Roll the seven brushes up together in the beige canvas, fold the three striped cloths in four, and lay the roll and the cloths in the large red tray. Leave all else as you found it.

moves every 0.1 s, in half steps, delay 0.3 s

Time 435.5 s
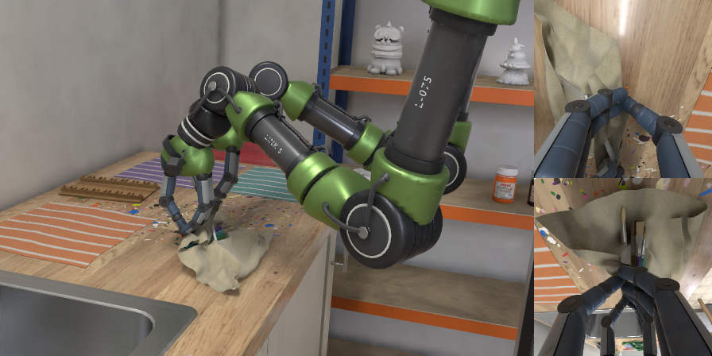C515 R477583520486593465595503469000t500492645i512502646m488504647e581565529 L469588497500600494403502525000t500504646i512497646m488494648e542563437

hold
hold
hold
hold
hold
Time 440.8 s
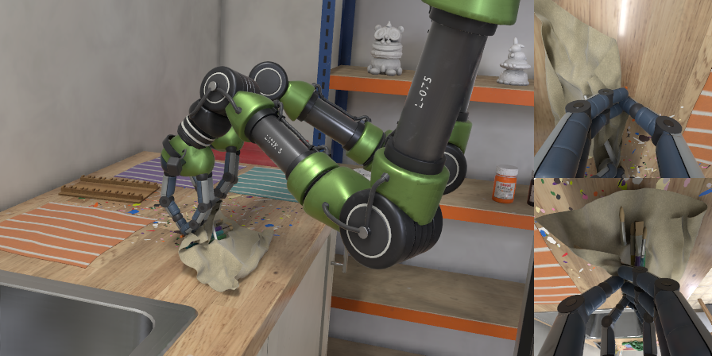C515 R477583520486593465595503469000t500492645i512502646m488504647e581565529 L469588497500600494403502525000t500504646i512498646m488494648e542563437

Lt500503498i500495500m500500498
Lt500511500i500488501m500492499
Lt500513500i500488501m500490499
Lt500512501m500490500
Lt500505500m500495500
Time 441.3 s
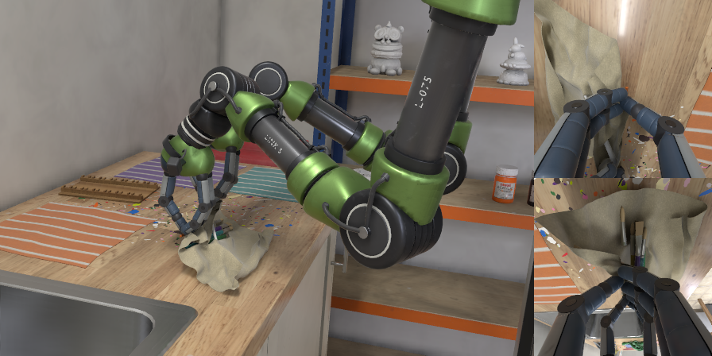C515 R477583520486593465595503469000t500492645i512502646m488504647e581565529 L469588497500600494403502525000t500505645i512496645m488494647e542563437

hold
Lt500499500
hold
hold
hold
hold
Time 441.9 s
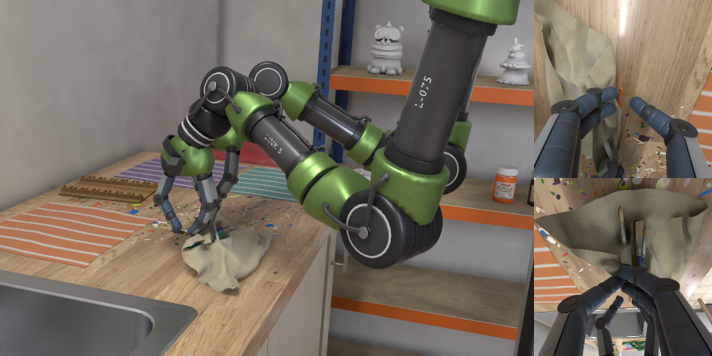C515 R477582520486593465595503469000t500492645i512502646m488504647e581565529 L469588497500600494403502525015t500517646i512485646m488484647e542563437

hold
hold
hold
hold
hold
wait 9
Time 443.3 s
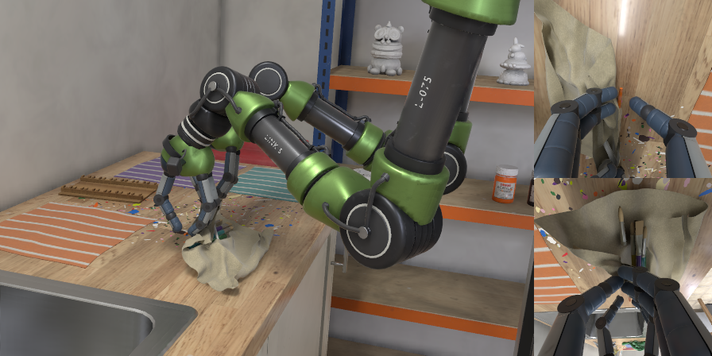C515 R477582520486593465595503469000t500492645i512502646m488504647e581565529 L469588497500600494403502525015t500517646i512485646m488484647e542563437

hold
hold
hold
hold
hold
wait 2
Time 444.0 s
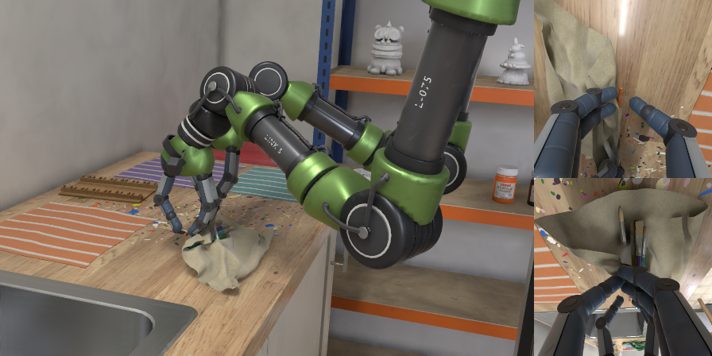C515 R477582520486593465595503469000t500492645i512502646m488504647e581565529 L469588497500600494403502525015t500517646i512485646m488484647e542563437

hold
hold
hold
hold
hold
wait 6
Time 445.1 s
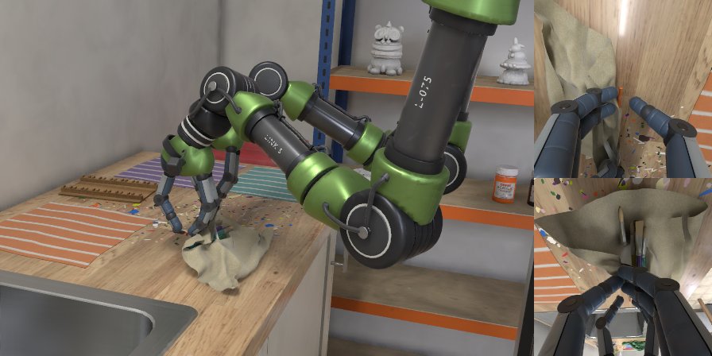C515 R477582520486593465595503469000t500492645i512502646m488504647e581565529 L469588497500600494403502525015t500517646i512485646m488484647e542563437

hold
hold
hold
hold
hold
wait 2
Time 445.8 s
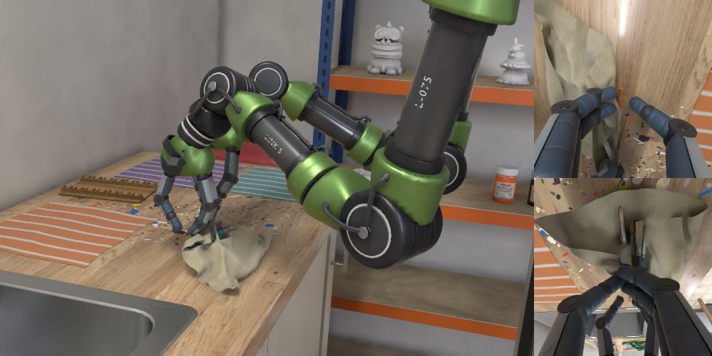C515 R477582520486593465595503469000t500492645i512502646m488504647e581565529 L469588497500600494403502525015t500517646i512485646m488484647e542563437

hold
hold
hold
hold
hold
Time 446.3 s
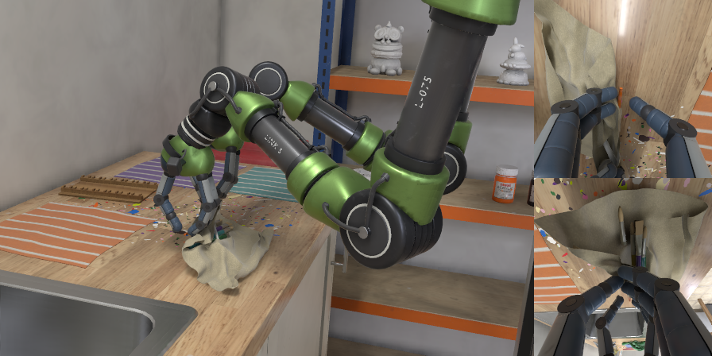C515 R477582520486593465595503469000t500492645i512502646m488504647e581565529 L469588497500600494403502525015t500517646i512485646m488484647e542563437

hold
hold
hold
hold
hold
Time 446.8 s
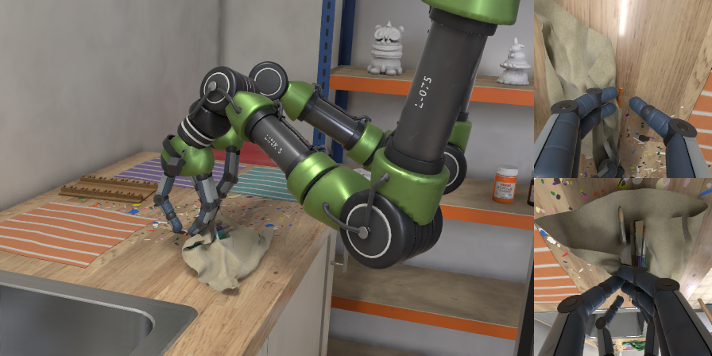C515 R477582520486593465595503469000t500492645i512502646m488504647e581565529 L469588497500600494403502525015t500517646i512485646m488484647e542563437

hold
hold
hold
hold
hold
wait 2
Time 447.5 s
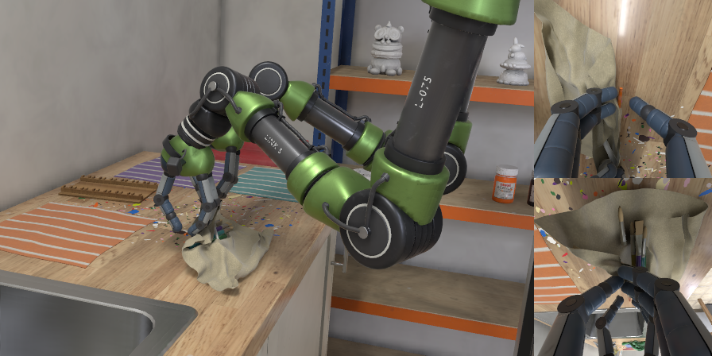C515 R477582520486593465595503469000t500492645i512502646m488504647e581565529 L469588497500600494403502525015t500517646i512485646m488484647e542563437

hold
hold
hold
hold
hold
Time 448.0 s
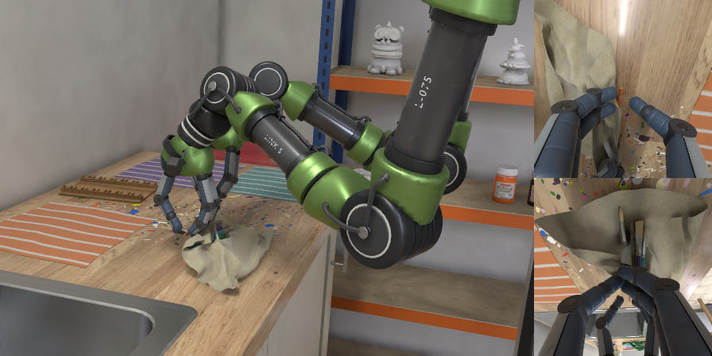C515 R477582520486593465595503469000t500492645i512502646m488504647e581565529 L469588497500600494403502525015t500517646i512485646m488484647e542563437

hold
hold
hold
hold
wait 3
L500500498498500494500
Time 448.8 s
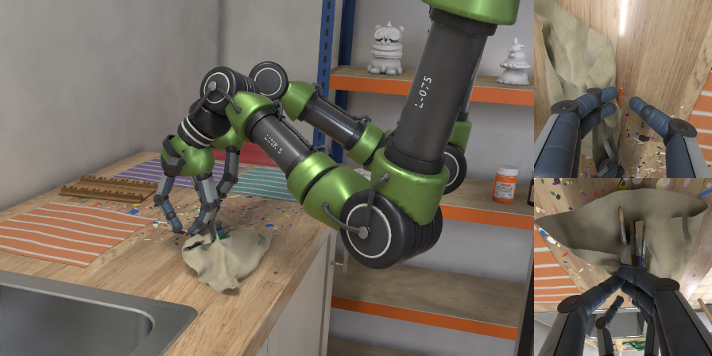C515 R477582520486593465595503469000t500492645i512502646m488504647e581565529 L469588497500600494403502525015t500517646i512485646m488484647e542563437

L500502500491498487500
L498504500486496477500
L498504500482494471500
L498504500480494467500
L498504500480494467500
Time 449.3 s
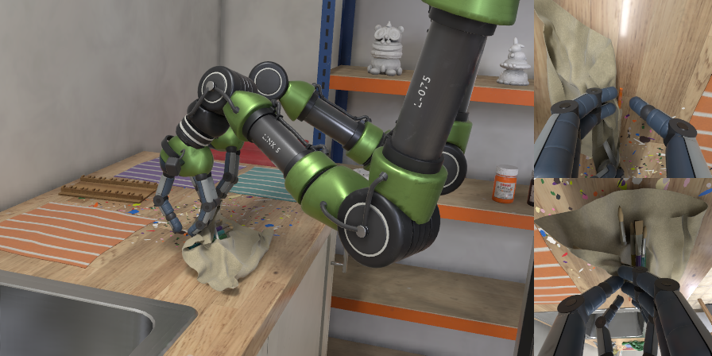C515 R477582520486593465595503469000t500492645i512502646m488504647e581565529 L469588496502600493403504525015t500517646i512485646m488484647e541563438

L500502500482496471500
L500502500484496477500
L502500500491498485500
hold
hold
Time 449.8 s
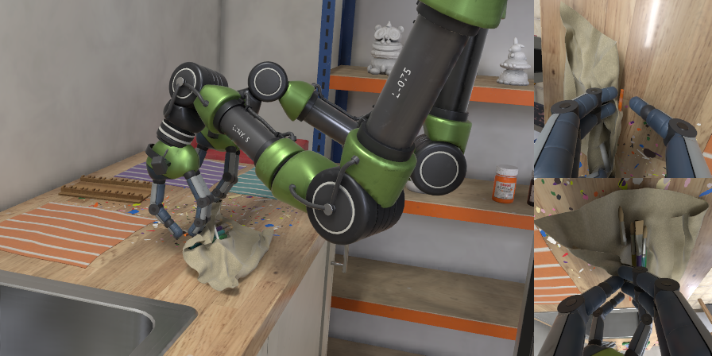C515 R477583520486593465595503469000t500492645i512502646m488504647e581565529 L469590496525595480406529519015t500517646i512485646m488484647e531558447

hold
hold
hold
hold
hold
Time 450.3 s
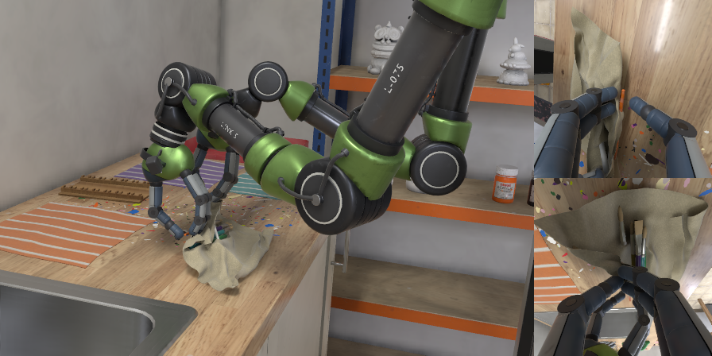C515 R477582520486593465595503469000t500492645i512502646m488504647e581565529 L469590497532592476408536517015t500517646i512485646m488484647e528557450

hold
hold
hold
hold
hold
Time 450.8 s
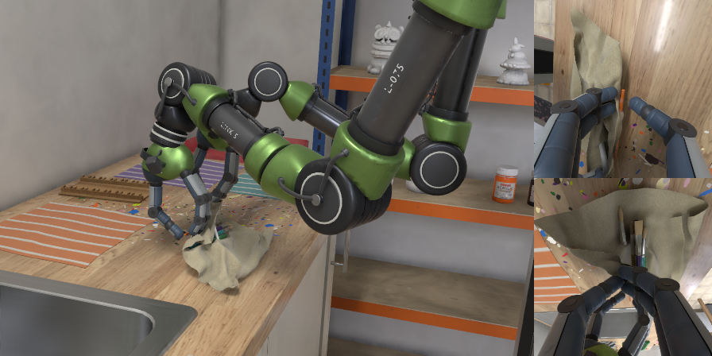C515 R477583520486593465595503469000t500492645i512502646m488504647e581565529 L469590497532592476408536517015t500517646i512485646m488484647e528557450

hold
hold
hold
hold
hold
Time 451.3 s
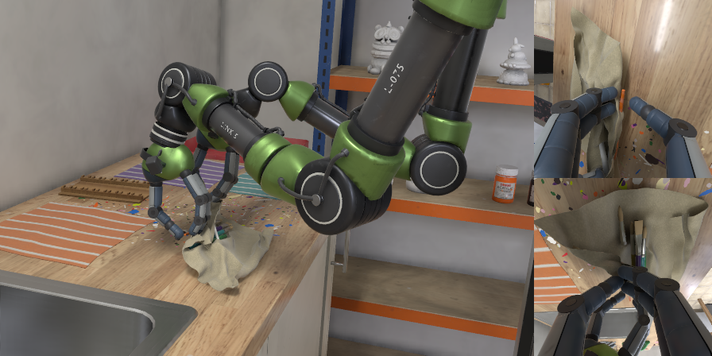C515 R477582520486593465595503469000t500492645i512502646m488504647e581565529 L469590497532592476408536517015t500517646i512485646m488484647e528557450

hold
hold
hold
hold
hold
hold
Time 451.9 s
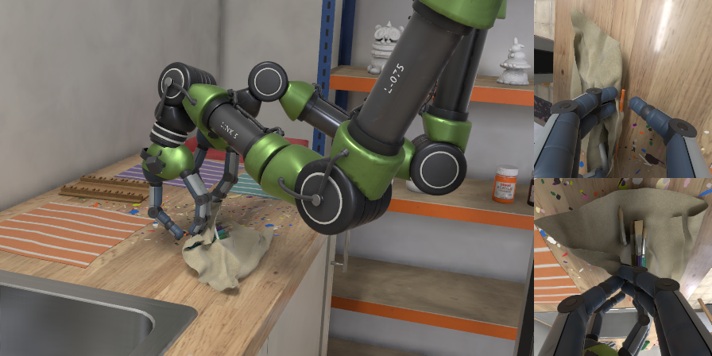C515 R477582520486593465595503469000t500492645i512502646m488504647e581565529 L469590497532592476408536517015t500517646i512485646m488484647e528557450

hold
hold
hold
hold
hold
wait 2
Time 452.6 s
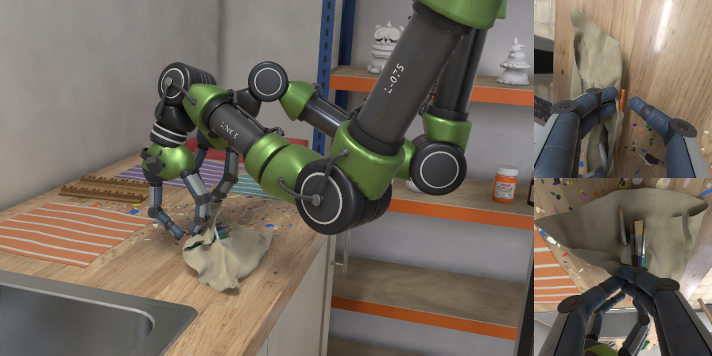C515 R477582520486593465595503469000t500492645i512502646m488504647e581565529 L469590497532592476408536517015t500517646i512485646m488484647e528557450

hold
hold
hold
hold
hold
hold
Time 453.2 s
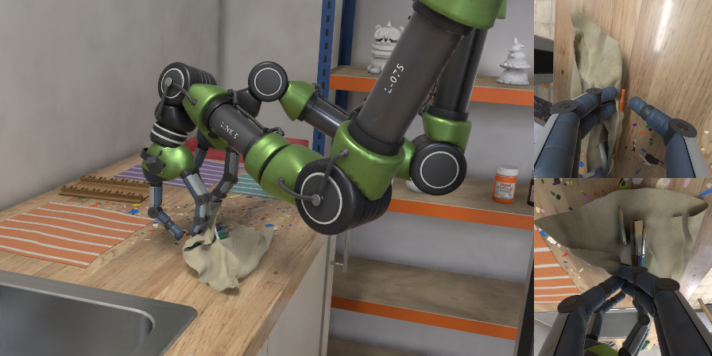C515 R477582520486593465595503469000t500492645i512502646m488504647e581565529 L469590497532592476408536517015t500517646i512485646m488484647e528557450

hold
hold
hold
hold
hold
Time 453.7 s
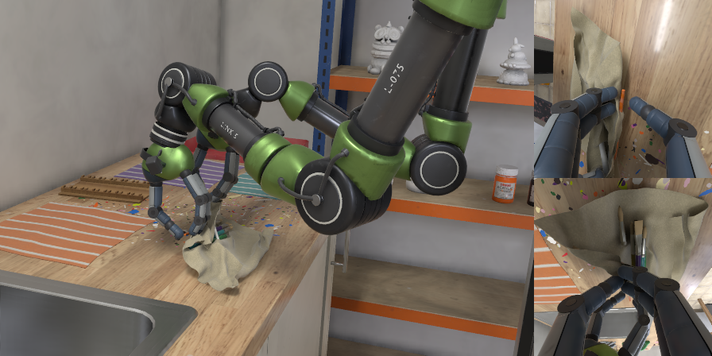C515 R477582520486593465595503469000t500492645i512502646m488504647e581565529 L469590497532592476408536517015t500517646i512485646m488484647e528557450

hold
hold
hold
hold
hold
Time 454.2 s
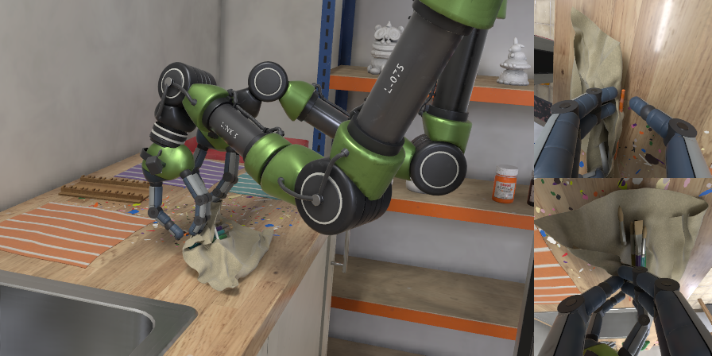C515 R477582520486593465595503469000t500492645i512502646m488504647e581565529 L469590497532592476408536517015t500517646i512485646m488484647e528557450

hold
hold
hold
hold
hold
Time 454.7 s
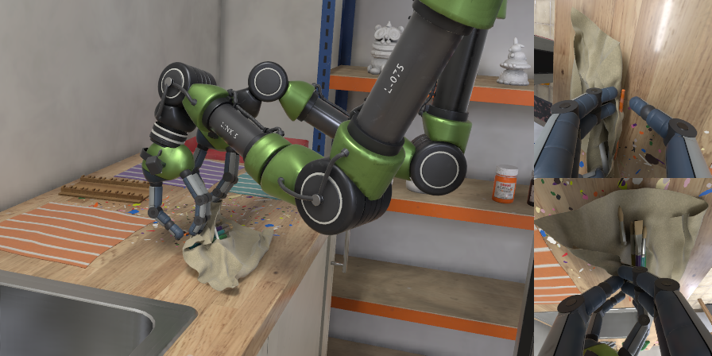C515 R477582520486593465595503469000t500492645i512502646m488504647e581565529 L469590497532592476408536517015t500517646i512485646m488484647e528557450

hold
hold
hold
hold
hold
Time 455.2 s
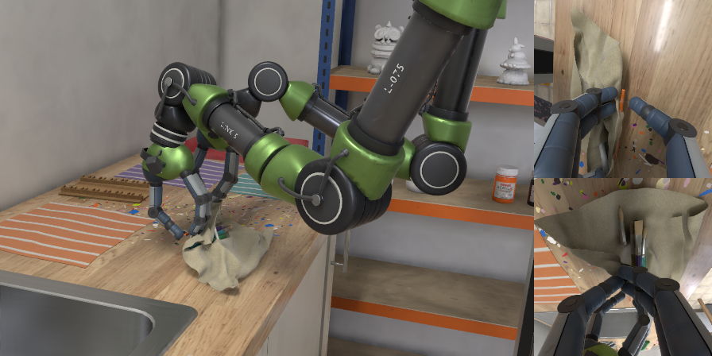C515 R477582520486593465595503469000t500492645i512502646m488504647e581565529 L469590497532592476408536517015t500517646i512485646m488484647e528557450

hold
hold
hold
hold
hold
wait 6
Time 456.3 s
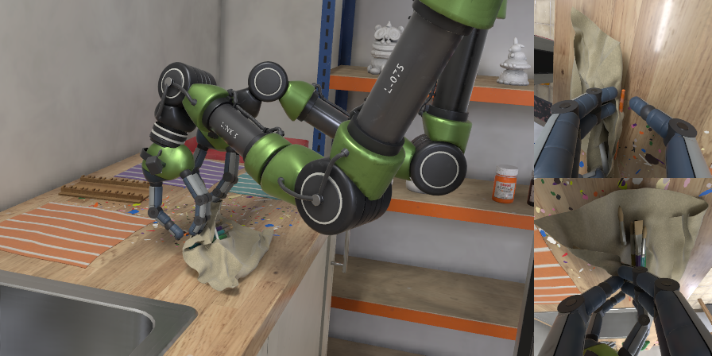C515 R477582520486593465595503469000t500492645i512502646m488504647e581565529 L469590497532592476408536517015t500517646i512485646m488484647e528557450

hold
hold
hold
hold
hold
L504502496
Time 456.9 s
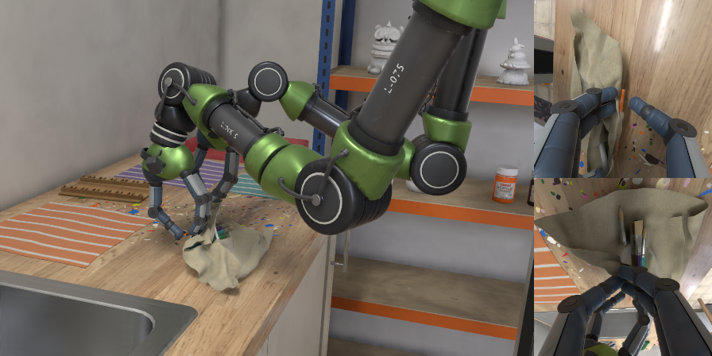C515 R477582520486593465595503469000t500492645i512502646m488504647e581565529 L469590497532592476408536517015t500517646i512485646m488484647e528557450

L504506494
L504506494
hold
hold
hold
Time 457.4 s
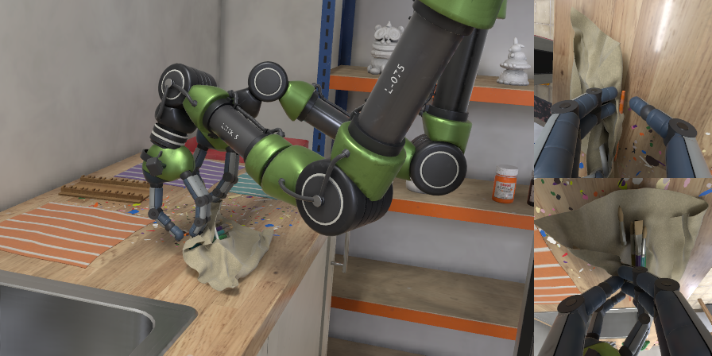C515 R477583520486593465595503469000t500492645i512502646m488504647e581565529 L469590496532592476408536517015t500517646i512485646m488484647e528557449

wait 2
Lt500495500i500505500m500505500
hold
Lt500495500m500505500
Lt500495500i500505500m500505500
Lt500495500i500505500m500505500
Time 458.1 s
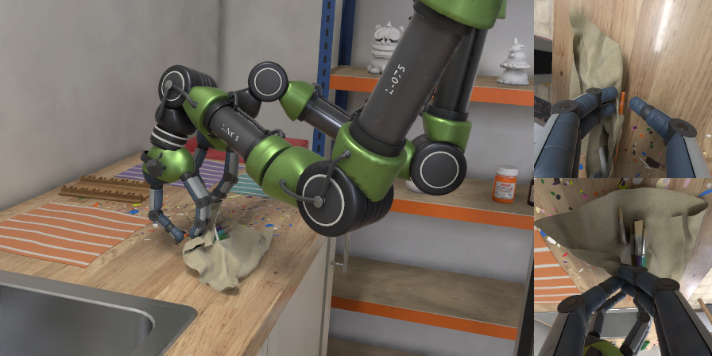C515 R477583520486593465595503469000t500492645i512502646m488504647e581565529 L470591496532592476408536517015t500516646i512485646m488484647e529557449

Lt500499500i500505500m500506500
Li500501500m500507499
Lt500500499m500508499
Lm500508499
Li500499500m500508499
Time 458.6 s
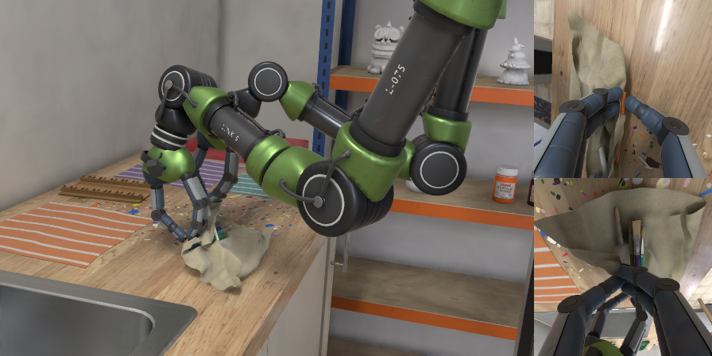C515 R477583520486593465595503469000t500492645i512502646m488504647e581565529 L470591496532592476408536517003t500511646i512491647m488489648e529557449

Lt500494498i500504499m500505497
Lt500490497i500506498m500508496
Lt500488496i500508497m500509495
Lt500489495m500510495
Li500508497
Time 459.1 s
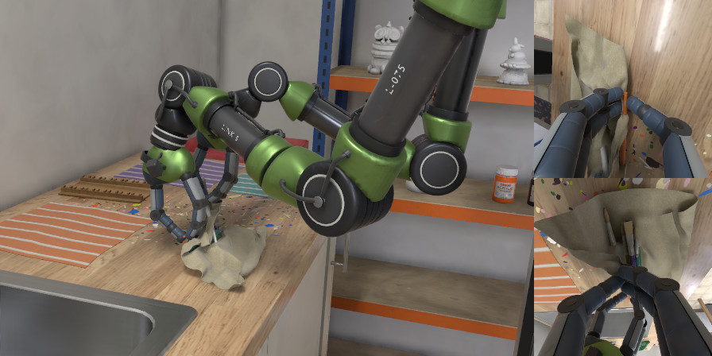C515 R477583520486593465595503469000t500492645i512502646m488504647e581565529 L470591496532592476408536517003t500513646i512492647m488493649e529557449

hold
hold
hold
hold
hold
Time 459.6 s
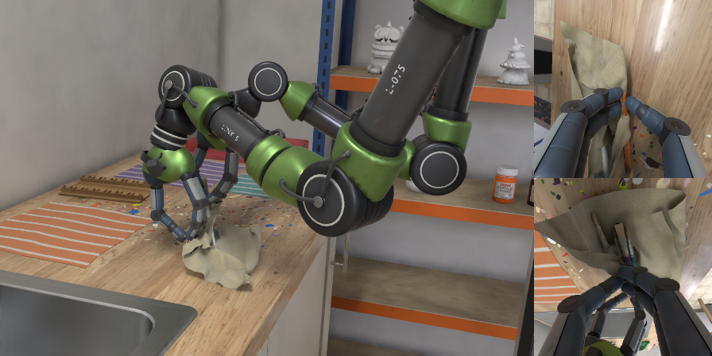C515 R477582520486593465595503469000t500492645i512502646m488504647e581565529 L470591496532592476408536516001t500511645i512492647m488493648e529557449

hold
hold
hold
hold
hold
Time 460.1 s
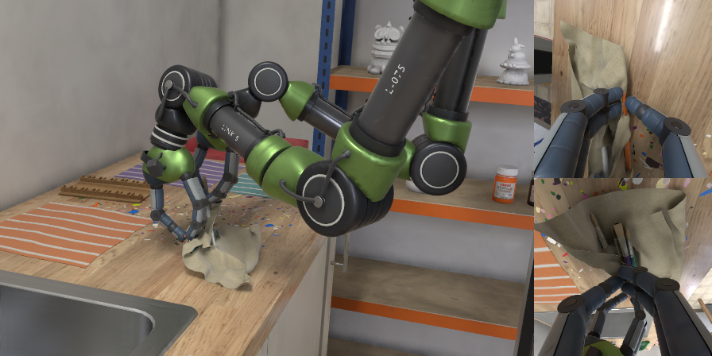C515 R477582520486593465595503469000t500492645i512502646m488504647e581565529 L470591496532592476408536516001t500511645i512492647m488493648e529557449

hold
hold
hold
hold
hold
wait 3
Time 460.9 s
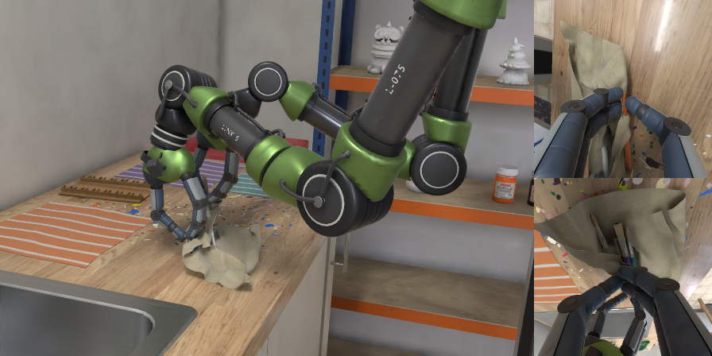C515 R477582520486593465595503469000t500492645i512502646m488504647e581565529 L470591496532592476408536516001t500511645i512492647m488493648e529557449

hold
hold
hold
hold
hold
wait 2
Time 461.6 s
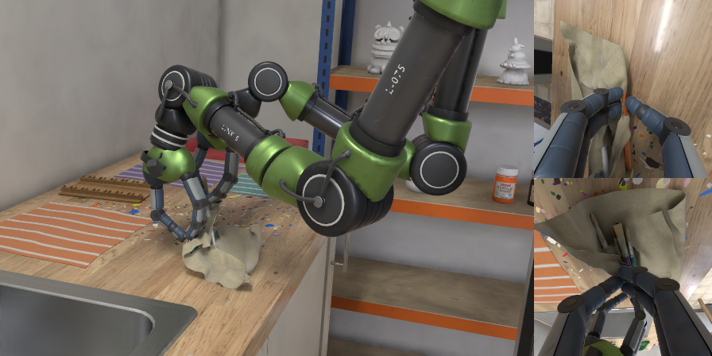C515 R477583520486593465595503469000t500492645i512502646m488504647e581565529 L470591496532592476408536516001t500511645i512492647m488493648e529557449

hold
hold
hold
hold
hold
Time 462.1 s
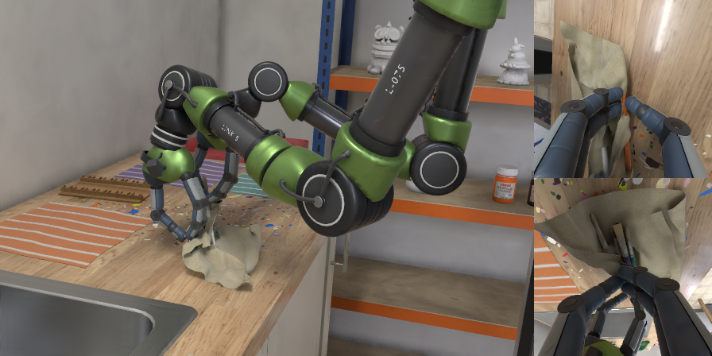C515 R477582520486593465595503469000t500492645i512502646m488504647e581565529 L470591496532592476408536516001t500511645i512492647m488493648e529557449

hold
hold
hold
hold
hold
